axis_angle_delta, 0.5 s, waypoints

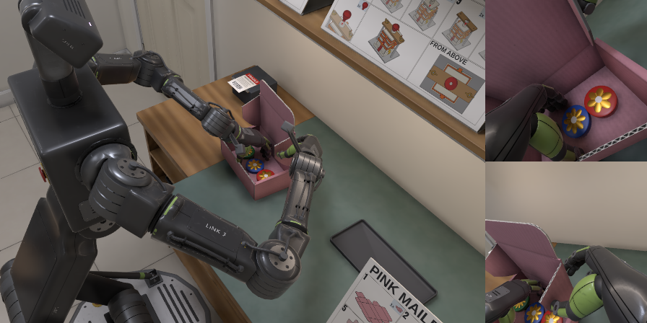R 530 -85 944, -10 74 -66, 99 14 0, 51, tips 16 13 125, 23 78 125, 7 78 125, -10 40 66, -21 39 60. L 483 31 817, 2 1 -100, -100 4 -2, 79, tips 15 1 124, 21 -93 125, 4 -93 126, -12 -94 122, -28 -95 107. Base. Camera -70 -857 1893, 35 60 -72, 86 -51 -1

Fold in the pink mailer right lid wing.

right position: 0.0 2.1 -0.1; rotation: 0.03 0.02 1.00 3.3; gripper: 3.8; thumb: 0.0 0.3 0.0; index: 0.1 -0.5 0.0; middle: 0.0 -1.0 0.0; ring: 0.0 0.0 0.0; little: 0.1 0.0 0.0
left position: -0.1 0.0 -1.1; rotation: 0.42 0.79 -0.45 0.3; gripper: 6.3; thumb: 0.1 -0.7 0.1; index: 0.0 0.5 0.1; middle: 0.0 0.1 -0.1; ring: 0.0 0.1 0.1; little: 0.1 0.0 0.0
base: 0.0 0.0 0.0
